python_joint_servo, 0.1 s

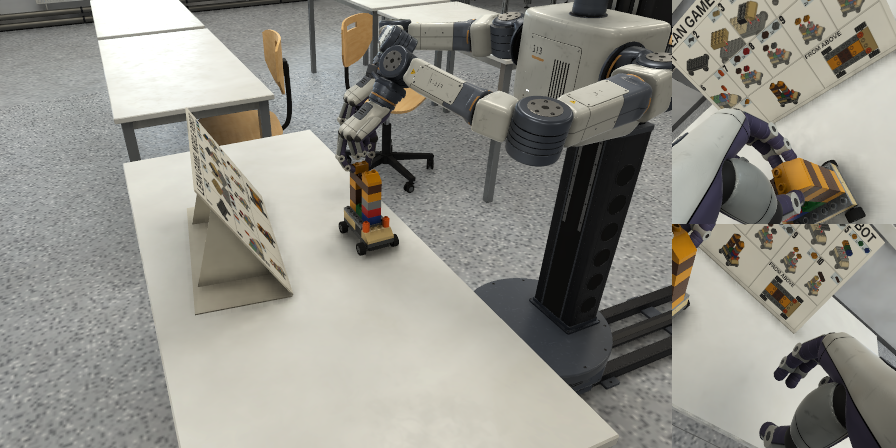R joints 78 59 -72 126 55 -84 66, 508 -210 924, 0 0 -100, 100 -2 0, 43, tips 15 17 124, 24 76 126, 7 76 125, -10 40 66, -21 39 60. L joints 86 13 -80 87 52 -91 71, 604 -25 931, -5 4 -100, -100 -1 5, 25, tips 15 -26 124, 24 -66 125, 6 -66 125, -11 -43 56, -22 -42 51. Torso joints 601. Base. Camera 1066 959 1455, -32 -78 -53, -92 39 -2
right.servo_j([1.353, 1.021, -1.262, 2.200, 0.959, -1.473, 1.155])
right.gripper.move(0.043)
right.move_thumb(0.015, 0.017, 0.124)
right.move_index(0.024, 0.076, 0.126)
right.move_middle(0.007, 0.076, 0.125)
right.move_ring(-0.010, 0.040, 0.066)
right.move_little(-0.021, 0.039, 0.060)
left.servo_j([1.500, 0.218, -1.393, 1.523, 0.913, -1.589, 1.235])
left.gripper.move(0.025)
left.move_thumb(0.015, -0.026, 0.124)
left.move_index(0.024, -0.066, 0.125)
left.move_middle(0.006, -0.066, 0.125)
left.move_ring(-0.011, -0.043, 0.056)
left.move_little(-0.022, -0.042, 0.051)
torso.move(0.601)
base.move(0.000, 0.000, 0.000)

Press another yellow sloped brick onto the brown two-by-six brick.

right.servo_j([1.354, 1.019, -1.262, 2.192, 0.961, -1.472, 1.151])
right.move_ring(-0.010, 0.040, 0.065)
left.servo_j([1.490, 0.218, -1.401, 1.520, 0.909, -1.582, 1.237])
left.gripper.move(0.011)
left.move_thumb(0.018, -0.057, 0.112)
left.move_index(0.022, -0.050, 0.120)
left.move_middle(0.006, -0.051, 0.119)
